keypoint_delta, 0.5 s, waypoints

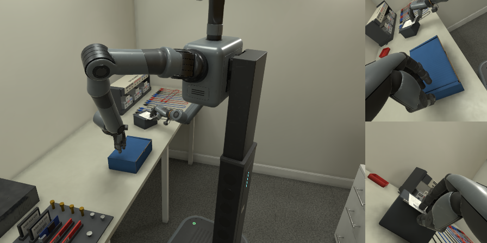R -177 782 1638, -55 71 45, -54 -71 45, 9, tips 17 31 124, 24 55 125, 6 57 125, -13 53 121. L -280 716 1137, 7 99 -8, -7 -7 -99, 20, tips 17 -29 123, 25 -65 125, 6 -65 125, -14 -65 121. Base. Camera 865, 1 45 90, 100 -2 0

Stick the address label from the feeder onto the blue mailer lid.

R503491498496494504505506496t501510498i500497497m500496498r500498499 L500500500t500500500i500500499m500500500r499499500 B500500500
